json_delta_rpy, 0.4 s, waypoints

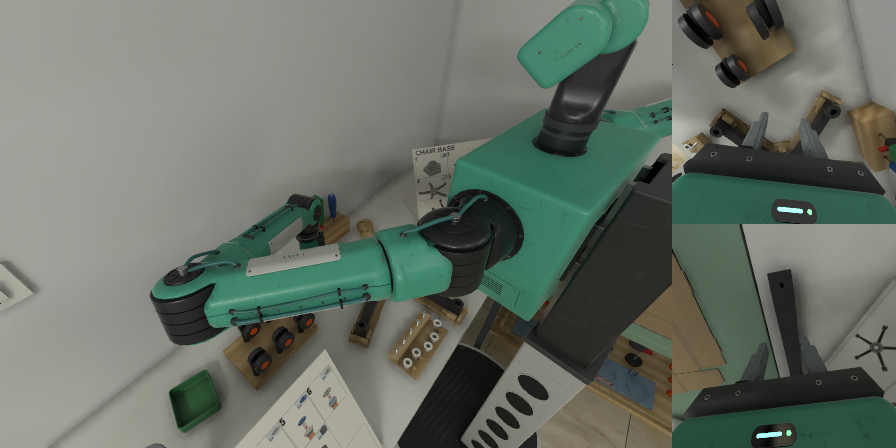R 189 -523 74, 0 1 -100, 99 16 0, 47. L 453 283 168, 0 0 -100, 86 -51 0, 46. Base. Camera -91 595 852, 61 -46 -65, -64 -77 -5

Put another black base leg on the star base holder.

{"right": {"position": {"x": 8.1, "y": 3.0, "z": -54.6}}, "left": {"position": {"x": 0.2, "y": 0.0, "z": -0.2}}, "base": {"forward": 0.1, "left": -0.2, "turn_left": 0.0}}
